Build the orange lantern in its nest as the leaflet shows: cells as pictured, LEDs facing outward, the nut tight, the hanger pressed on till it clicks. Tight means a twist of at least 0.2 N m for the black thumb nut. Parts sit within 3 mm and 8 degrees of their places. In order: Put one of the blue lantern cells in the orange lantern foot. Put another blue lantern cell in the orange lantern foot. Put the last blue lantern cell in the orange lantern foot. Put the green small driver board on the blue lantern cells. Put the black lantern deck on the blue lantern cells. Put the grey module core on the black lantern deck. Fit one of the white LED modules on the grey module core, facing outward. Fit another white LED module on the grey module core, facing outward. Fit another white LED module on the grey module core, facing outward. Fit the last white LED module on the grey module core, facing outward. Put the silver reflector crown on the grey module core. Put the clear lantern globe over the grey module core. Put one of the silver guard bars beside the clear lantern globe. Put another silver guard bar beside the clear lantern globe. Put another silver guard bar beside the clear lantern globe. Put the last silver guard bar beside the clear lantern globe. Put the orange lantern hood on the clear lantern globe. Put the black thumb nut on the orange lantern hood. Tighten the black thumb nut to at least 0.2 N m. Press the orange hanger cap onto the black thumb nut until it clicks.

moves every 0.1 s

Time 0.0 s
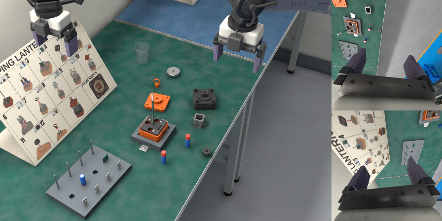C544 R425682498500600500588500453094e417665574 L544675471500600500588500453094e621638496

hold
R500497500 L500497500
R500490500e500491500 L500490500e500491500
R500483500e500482500 L500483500e500482500
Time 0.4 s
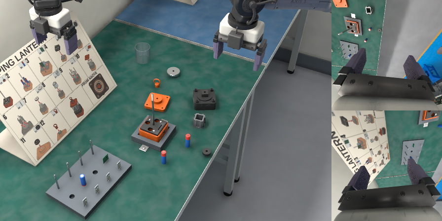C544 R425679498500600500588500452094e416664574 L544672471500600500588500453094e621637496

R500481499e500479501 L500481499e500479500
R500487500e500485501 L500487500e500485500
L500494501
hold
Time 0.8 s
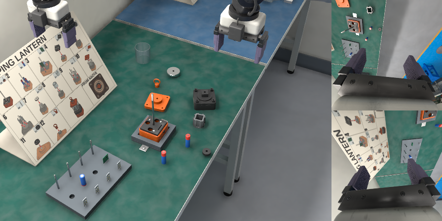C544 R425675498500600500588500453094e416657574 L544668471500600500588500453094e621630496

R500500500
hold
hold
B501500500
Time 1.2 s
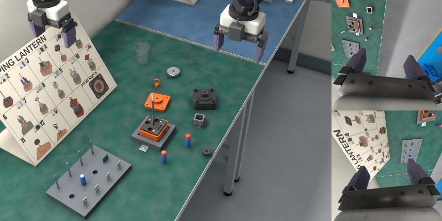C544 R424674498500600500588500452094e416657574 L544668471500600500588500453094e621631496

B507500500
B518500500
B530500500
B542500500
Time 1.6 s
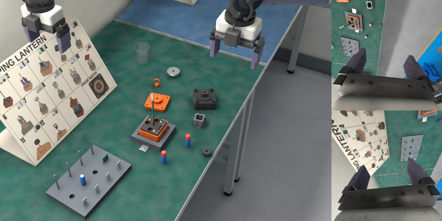C544 R422675493500600500588500453094e413657569 L541668466500600500588500453094e618631491

B552500500
B560500500
B565500501
B568500501
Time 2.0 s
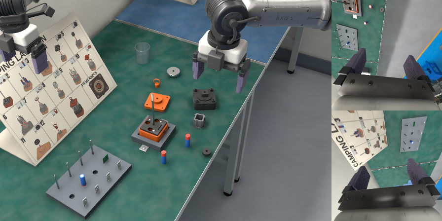C544 R409674469500600500588500453094e402657548 L528668442500600500588500453094e607631470

B568500500
B566500500
B562500500
L501500500 B556500500
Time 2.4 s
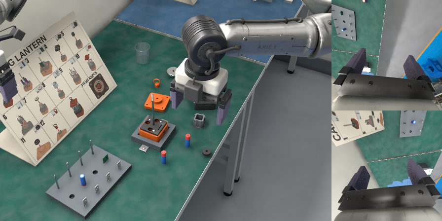C544 R397674447500600500588500453094e389657523 L517668421500600500588500453094e594631446

B547500500
B537500500
B526500501
B514500500
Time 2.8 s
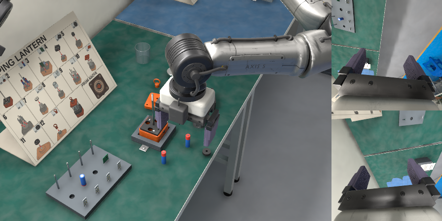C544 R389674432500600500588500453094e381657509 L509668405500600500588500453094e587631431

hold
hold
hold
hold
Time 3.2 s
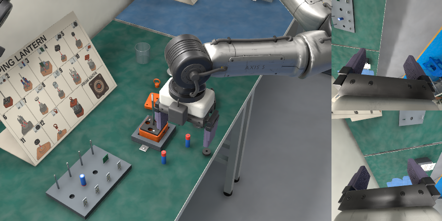C544 R389674432500600500588500453094e381657508 L509668405500600500588500453094e586631431

hold
hold
L499501500
L495504502
L489509505501500499500
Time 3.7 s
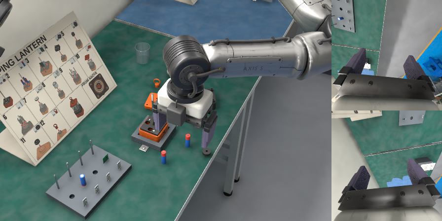C544 R389674432500600500588500453094e381657508 L508669406500600500588500453094e586631430

L480518510502501499500
L473527513503501498460
L467535516503501498460
L464538517503502498460
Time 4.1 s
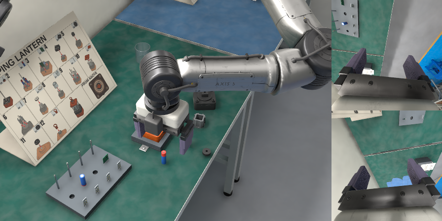C544 R389674432500600500588500453094e381657508 L496681411503600504588500452088e576639428

L463538517503502498460
L463538518503501498460
L463539517503501498460
L463539517503502498465
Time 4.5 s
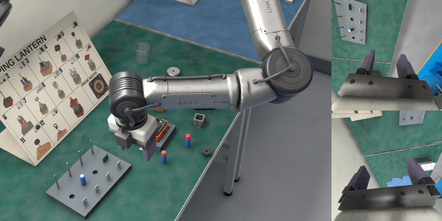C544 R389674432500600500588500453094e381657508 L482695417506599508587499450057e560650428

L463539518503502498500
L463538518503501499500
L463538517503501499500
L464538517503501498500
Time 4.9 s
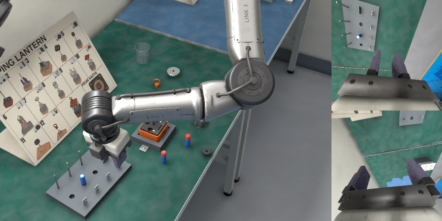C544 R389674432500600500588500453094e381657508 L465713425509599514585499448031e543659432

L463539518503502498500
L463539518503502498500e456512514
L463539517503501499500
L464537516503501499500
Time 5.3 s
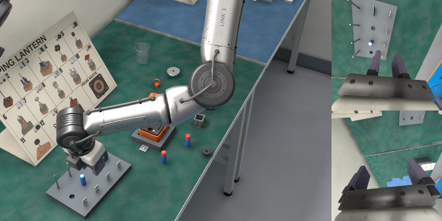C544 R389674432500600500588500453094e381657508 L450730432512598518584500446031e524665438

L467535516503501499500
L471531514503501499500
L480524509
L489517505
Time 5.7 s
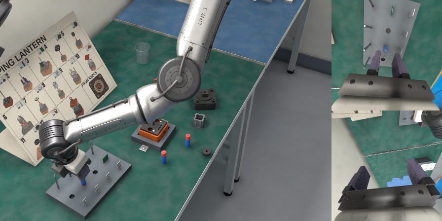C544 R389674432500600500588500453094e381657508 L439741437514597522584500445031e507667446

L496509501500501500500
hold
hold
hold
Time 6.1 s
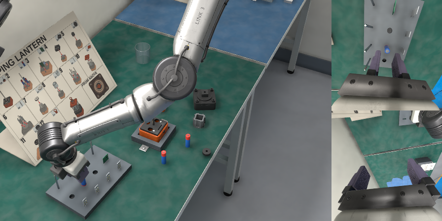C544 R389674432500600500588500453094e381657508 L438743437514597522583500444031e505667448

L501508500
L500516500499499500500
L500520501
L500517500
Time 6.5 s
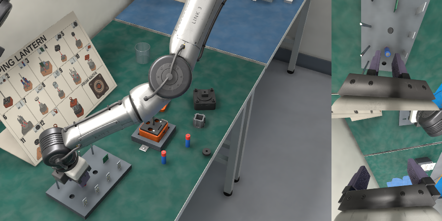C544 R389674432500600500588500453094e381657508 L439749437514597521584500445031e502668450

L501511500
hold
hold
L500500500500500500479
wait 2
